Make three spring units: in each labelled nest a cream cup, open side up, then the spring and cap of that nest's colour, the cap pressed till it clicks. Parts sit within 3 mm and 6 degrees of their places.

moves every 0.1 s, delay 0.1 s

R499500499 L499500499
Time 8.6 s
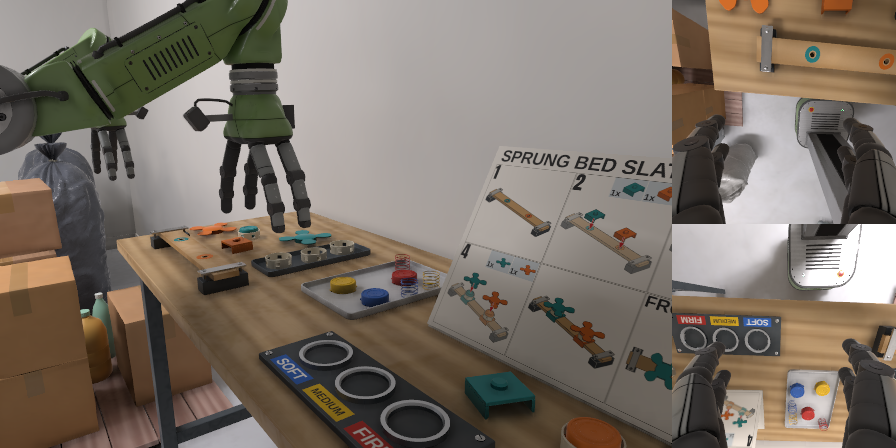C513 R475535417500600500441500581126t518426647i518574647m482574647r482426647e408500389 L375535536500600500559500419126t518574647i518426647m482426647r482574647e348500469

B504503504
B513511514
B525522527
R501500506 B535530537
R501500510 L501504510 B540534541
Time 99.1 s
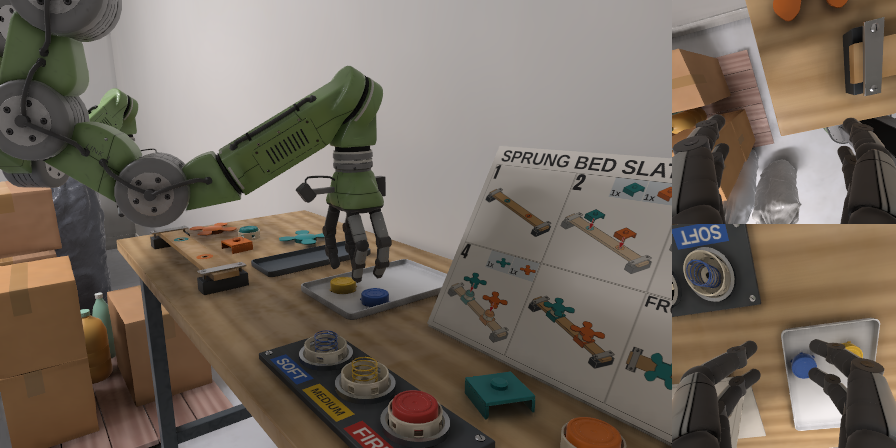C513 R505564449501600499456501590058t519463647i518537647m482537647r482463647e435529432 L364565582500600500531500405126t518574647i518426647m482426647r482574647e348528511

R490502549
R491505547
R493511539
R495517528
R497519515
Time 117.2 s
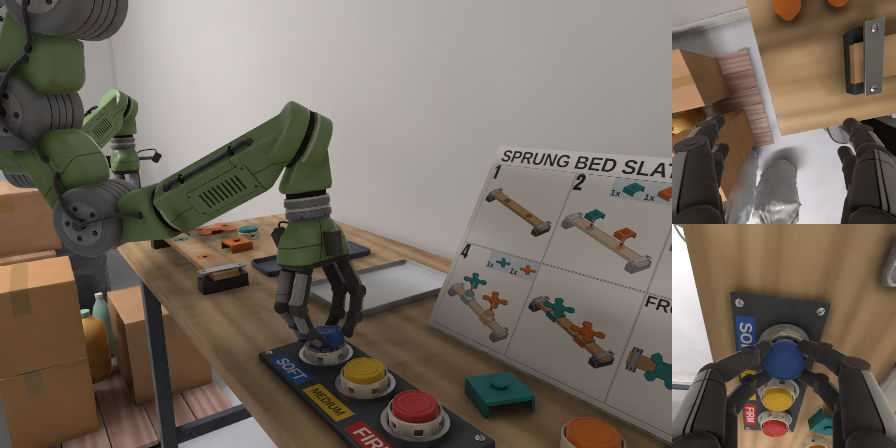C513 R494575408511598487577500564028t519479647i518523646m482523646r482478646e416538428 L363565582500600500531500405126t518574647i518426647m482426647r482574647e348528511

R498501500504500503500
R500501498507500506500
R502502497508500507500
R502502497508500507500
R501501498506500505500
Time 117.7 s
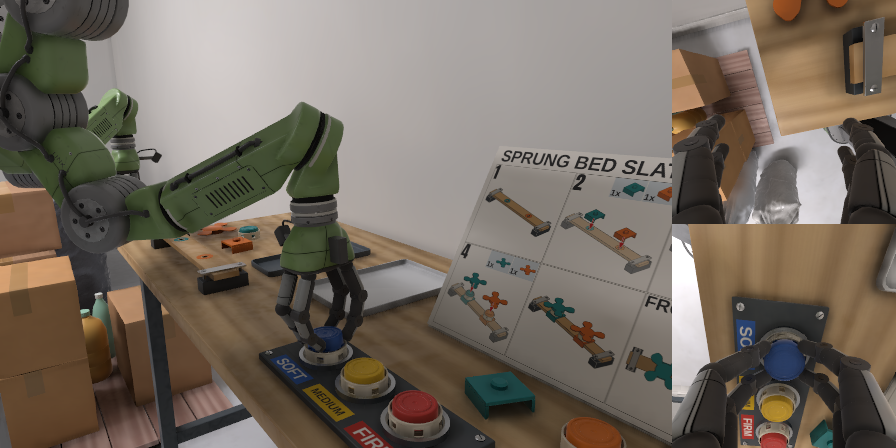C513 R494576408502600498577500564028t519479647i518523646m482523646r482478646e422536426 L364565582500600500531500405126t518574647i518426647m482426647r482574647e348528511

hold
R499500499500500500500t499511496i501485495m501485495r501514495
Rt499510497m501486496r501513496
Rt500508498i501489497m501489497r501510497
Rt500503499i500496499m500496499r500503499
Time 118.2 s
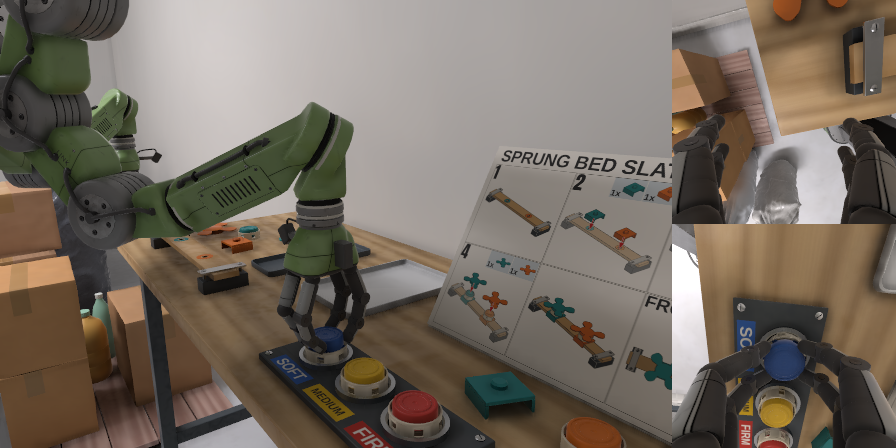C513 R494576408500600500577500564030t519478647i518524646m482524646r482477646e423535426 L364565582500600500531500405126t518574647i518426647m482426647r482574647e348528511

Rt500499500i500501500m500501500r500499500
R499499500t500499500r500499500
R499498500t500498500i500502500m500502500r500498500
R500497499t500498500i500502500m500502500r500498500
R499495499t500497500i500503500m500503500r500497500
R499490500i500503500
R499485500t500498500i500501500m500501500
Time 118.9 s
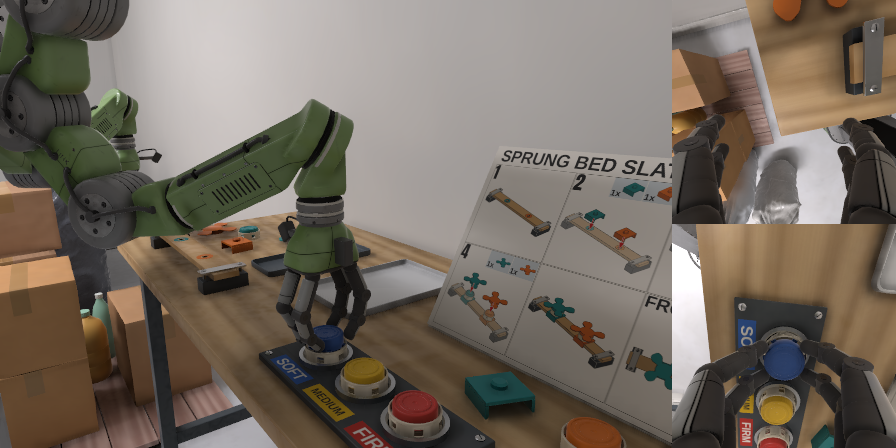C513 R494574408500600500577500564036t519474647i518527647m482527647r482474646e423534426 L364565582500600500531500405126t518574647i518426647m482426647r482574647e348528511

R500489499e501490500
hold
hold
hold
Rt500504500i500497500m500497500r500502500
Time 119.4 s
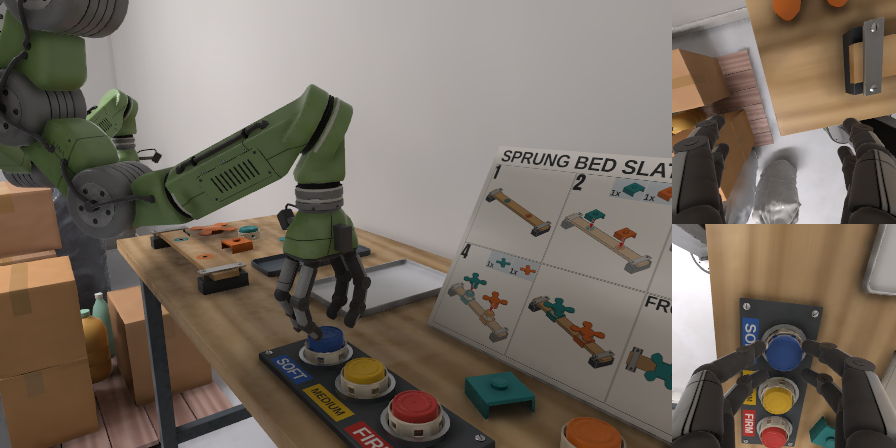C513 R495571408500600500577500564039t519473647i518528647m482528647r482473646e424532426 L364565582500600500531500405126t518574647i518426647m482426647r482574647e348528511

R500500500t500506500i500495500m500495500r500505500
R500501500i500495500e499498500
Rt500506500i500495500m500495500r500505500e498497500
R499501500t500506500i500495500m500495500r500505500
R499501500t500506500i500495500m500495500r500505500
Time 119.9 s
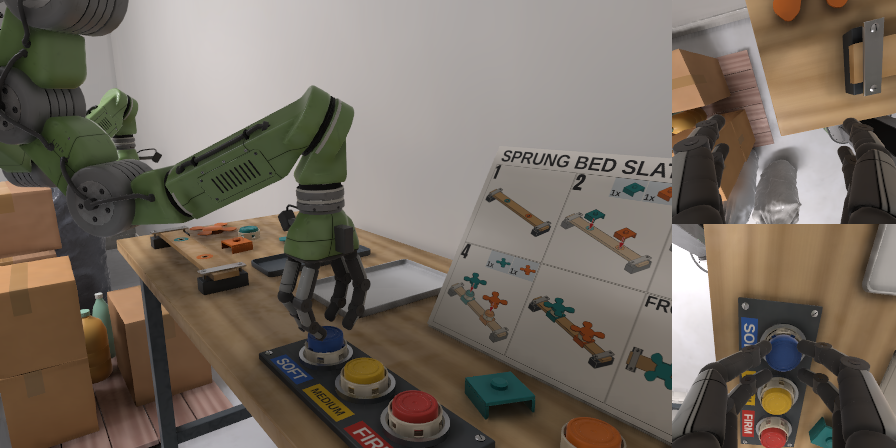C513 R495571408500600500577500564024t519481647i518521647m482522647r482479646e423531426 L364565582500600500531500405126t518574647i518426647m482426647r482574647e348528511

Rt500506500i500495500m500495500r500505500
R499501499t500506500i500495500m500495500r500505500
R499503499t500506500i500495500m500495500r500505500
R500505499t500506500i500495500m500495500r500505500
R500508499t500506500i500495500m500495500r500505500
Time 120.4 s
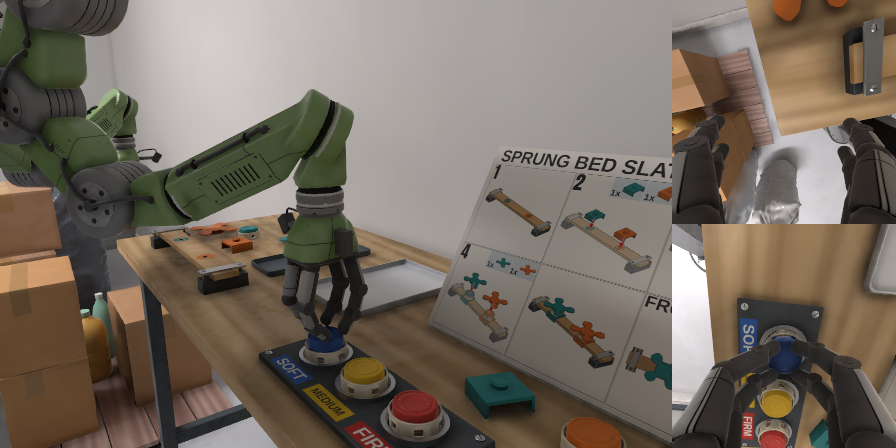C513 R495573408500600500577500564008t519491647i518514647m482515647r482486646e423532426 L364565582500600500531500405126t518574647i518426647m482426647r482574647e348528511

R499510500t500505500i500495500m500495500r500505500
R499510500i500495500m500495500r500505500
R499513500i500495500m500495500r500505500
R499515500i500495500m500495500r500505500
R499516500i500495500m500495500r500505500
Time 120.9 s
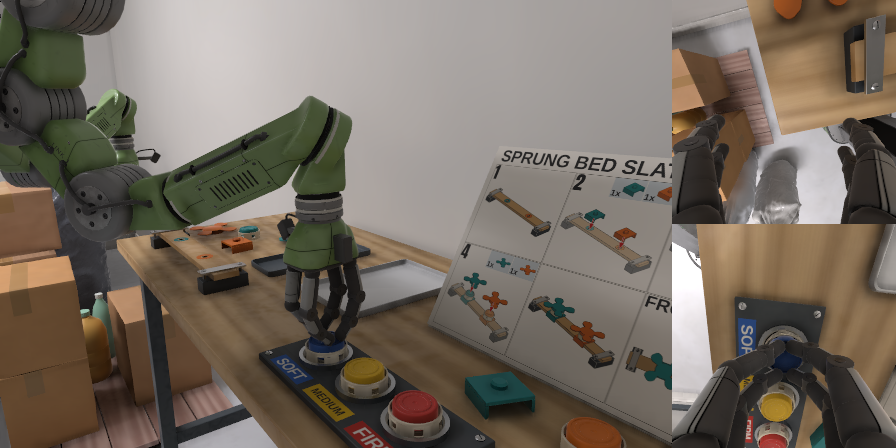C513 R495574408501600500576499564000t519494647i518509647m482509647r482492647e423533426 L363565582500600499531499405126t518574647i518426647m482426647r482574647e348528511

R500516500t499502499i500497499m500497499r500502499
Rt499507497i500491496m500492496r500508496
Rt499512495i500485493m500486493r500514493
Rt500513494i500484492m500484492r500515492
R500514500t500512495i500485493m500486493r500514493
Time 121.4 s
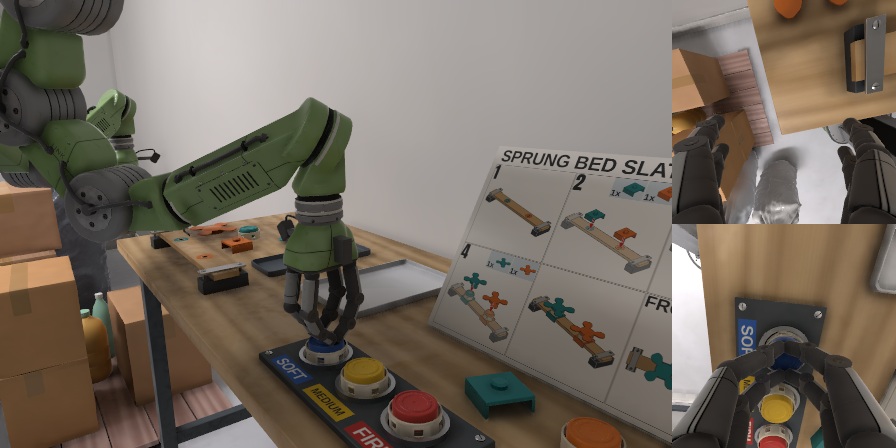C513 R494574407501600500576499564000t519495645i518506645m482506645r482495645e424533426 L363565582501600500531499405126t518574647i518426647m482426647r482574647e348528511

R500508501t500503499i500494497m500494497r500505497
R500501501t499486502i500511501m500511501r500488501
R500493501t500478501i500523501m500523501r500476501
R500484500t500475501i500523501m500524501r500476501
R499471500t500483500m500517501r500483501
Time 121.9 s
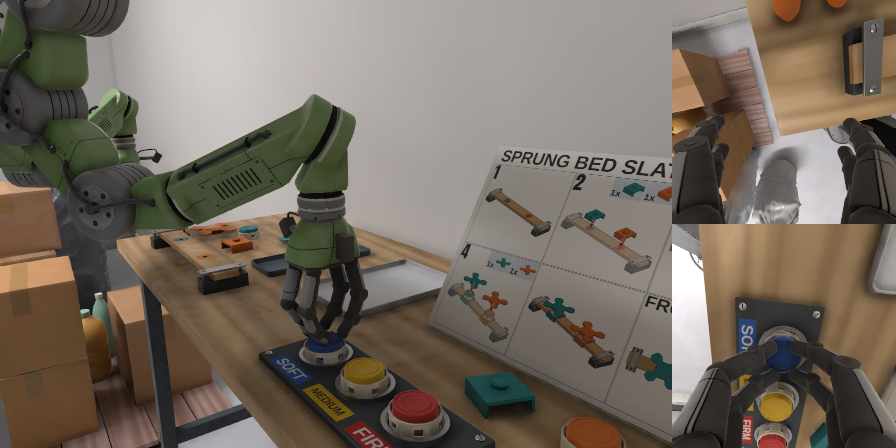C513 R495571408500600500577500564031t519476647i518523646m482523646r482477646e423531426 L364565582500600500531500405126t518574647i518426647m482426647r482574647e348528511

R498463499t500493500
R498464499
R499470499
R500477500
R500484500
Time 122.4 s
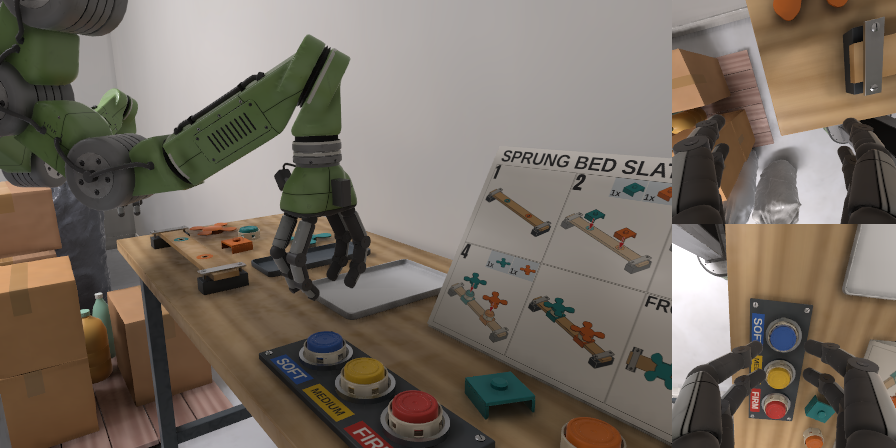C513 R495555408500600500577500564045t519469647i518530646m482530647r482470647e425520425 L363565582500600500531500405126t518574647i518426647m482426647r482574647e348528511

R500492500
R499497499
hold
hold
hold
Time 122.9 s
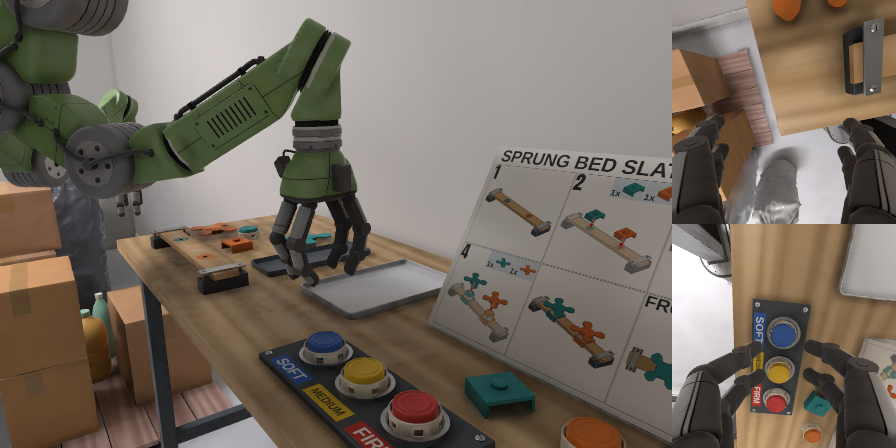C513 R495552408500600500577500564045t519469647i518530646m482530647r482470647e425518425 L364565582500600500531500405126t518574647i518426647m482426647r482574647e348528511

hold
hold
hold
hold
hold
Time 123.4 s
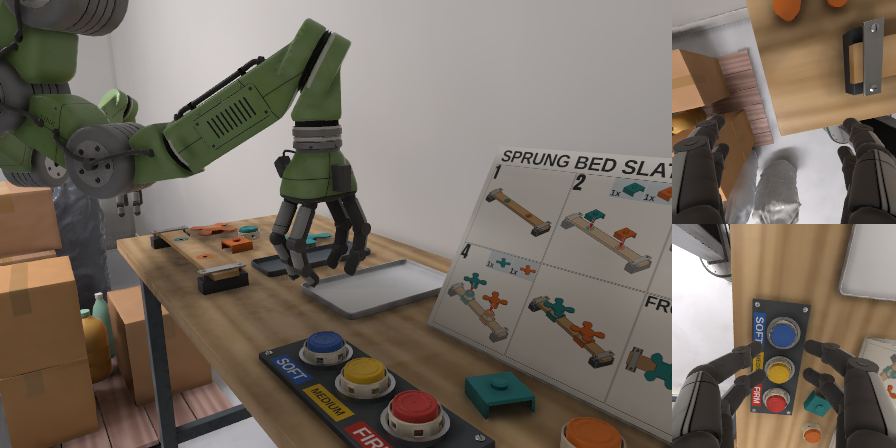C513 R495552408500600500577500564045t519469647i518530646m482530647r482470647e425518425 L364565582500600500531500405126t518574647i518426647m482426647r482574647e348528511

done
